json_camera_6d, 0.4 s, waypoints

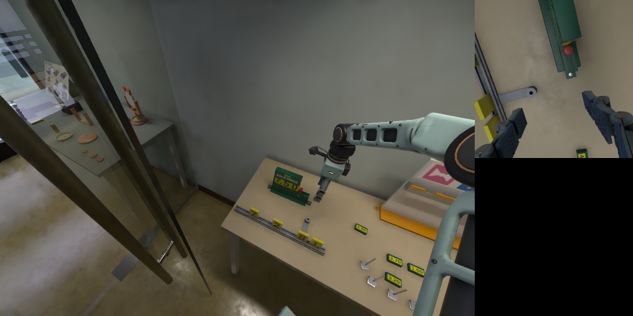R 340 131 739, 0 72 69, 49 -60 63, 81. Base. Camera 1575, 0 -72 -69
{"arm": {"position": [0.340, 0.131, 0.739], "rotation": [-0.870, -0.337, 0.359, 0.493, -0.601, 0.629], "gripper": 0.081}, "base": [0.000, 0.000, 0.000]}

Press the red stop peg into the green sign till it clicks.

{"done": true}
